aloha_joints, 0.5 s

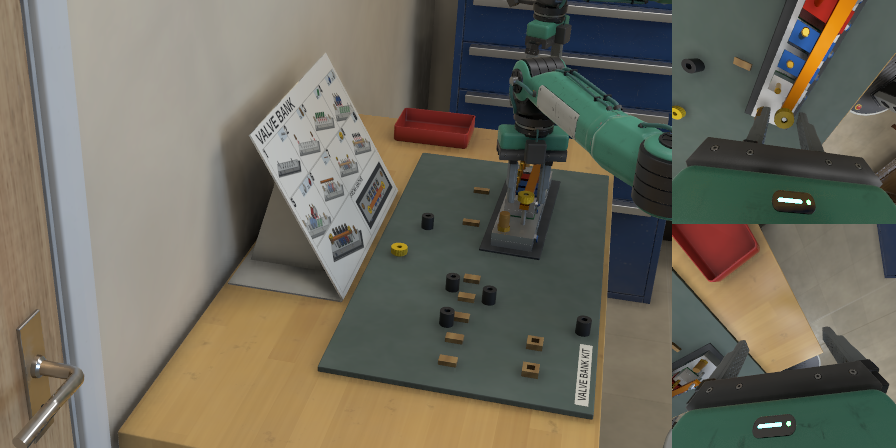R joints 92 15 -85 68 -91 96 -127, 704 -51 152, 0 0 -100, 0 -100 0, 110. L joints 86 71 -85 111 89 -91 164, 521 400 96, 0 0 -100, -83 -55 0, 40. Torso joints 566. Base. Camera -92 1880 837, 50 -74 -46, -82 -57 2
[1.497, 1.236, -1.481, 1.935, 1.555, -1.595, 2.854, 0.36, 1.607, 0.260, -1.476, 1.182, -1.580, 1.680, -2.218, 1.00, 0.566, 0.000, 0.000, 0.000]

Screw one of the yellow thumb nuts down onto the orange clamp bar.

[1.496, 1.237, -1.481, 1.938, 1.551, -1.595, 2.857, 0.00, 1.607, 0.259, -1.476, 1.181, -1.580, 1.679, -2.218, 1.00, 0.566, 0.000, 0.000, 0.000]
